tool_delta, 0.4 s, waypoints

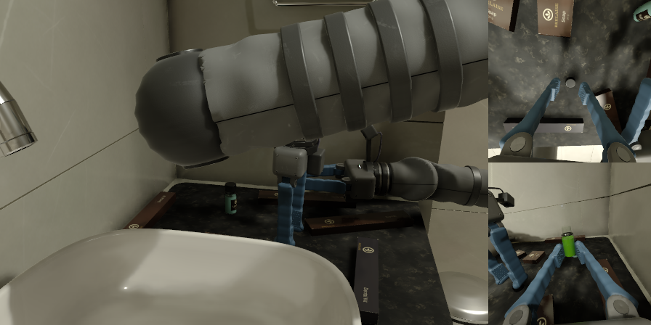R 83 330 857, -100 0 5, 5 -2 100, 22. L 77 373 716, -3 100 5, 36 -4 93, 40. Camera 413, 0 33 94, 100 0 0

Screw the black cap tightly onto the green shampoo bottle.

R500500500500500500478 L501501523503496500500
